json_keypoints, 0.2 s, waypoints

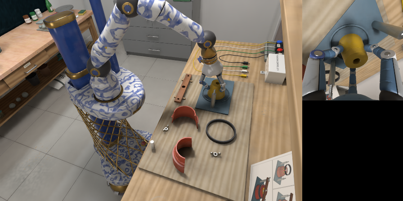R 495 333 926, 20 16 -97, 77 59 25, 60, tips 0 -34 146, 34 20 146, -34 20 146. Base. Camera 814 -357 1572, -54 46 -70, 73 68 -12
{"arm": {"points": [471.1, 314.7, 1042.5, 464.1, 309.7, 916.3, 525.1, 356.9, 936.2], "thumb": [0.0, -34.3, 146.0], "index": [33.9, 20.4, 146.4], "middle": [-34.0, 20.2, 146.3]}, "base": [0.0, 0.0, 0.000]}

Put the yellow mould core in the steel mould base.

{"arm": {"points": [470.5, 314.9, 1041.3, 463.4, 309.7, 915.0, 525.2, 357.7, 935.4], "thumb": [0.0, -35.6, 146.0], "index": [34.8, 21.3, 146.3], "middle": [-35.3, 20.7, 146.2]}, "base": [-0.1, 0.3, 0.000]}
